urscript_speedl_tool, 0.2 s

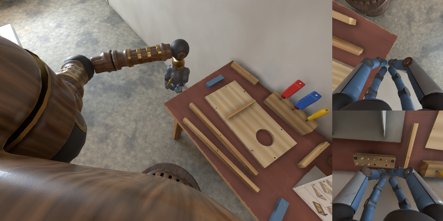R 889 694 117, 0 100 0, 11 0 99, 17, tips 0 -19 179, 19 0 179, -1 18 179, -19 0 178. L 55 770 533, 0 100 0, -95 0 -30, 12, tips 0 16 179, 16 0 179, 0 -16 179, -16 0 179. Base. Camera 876, 0 90 45, 100 0 0

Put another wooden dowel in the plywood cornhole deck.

speedl(in_tool([-0.112, -0.156, 0.131, 0.00, 0.00, 0.19]), a=5) # right
rq_move(233) # right
set_thumb([0.000, 0.000, 0.000]) # right
set_index([0.000, 0.000, 0.000]) # right
set_middle([0.000, 0.000, 0.000]) # right
set_ring([0.000, 0.000, 0.000]) # right
speedl(in_tool([0.000, 0.000, 0.000, 0.00, 0.00, 0.00]), a=5) # left
rq_move(239) # left
set_thumb([0.000, 0.000, 0.000]) # left
set_index([0.000, 0.000, 0.000]) # left
set_middle([0.000, 0.000, 0.000]) # left
set_ring([0.000, 0.000, 0.000]) # left
set_base([0.000, 0.000, 0.00])
